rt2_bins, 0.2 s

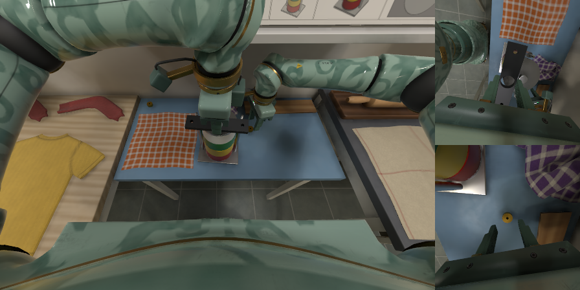R 507 -145 55, 1 0 -100, 98 22 1, 45. L 370 -2 235, 9 0 -100, 99 -9 9, 33. Base. Camera 161 -1 504, 48 0 -88, -1 -100 0

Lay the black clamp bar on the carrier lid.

0 128 128 128 128 128 128 151 134 127 128 128 128 128 194 128 128 128
